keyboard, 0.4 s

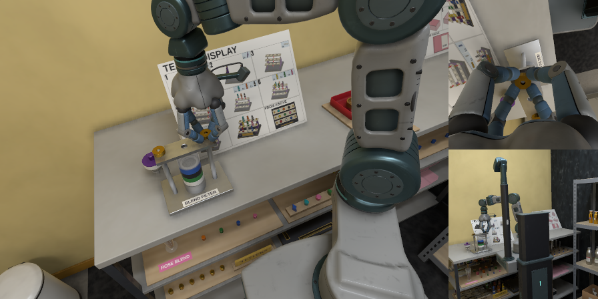R -84 369 447, 0 100 0, -65 0 -76, 23, tips 0 -21 157, 20 0 156, 0 21 157, -21 0 157. Base. Camera 553, -7 69 72, 99 11 0

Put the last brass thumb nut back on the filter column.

> d1 w1 e48 x15
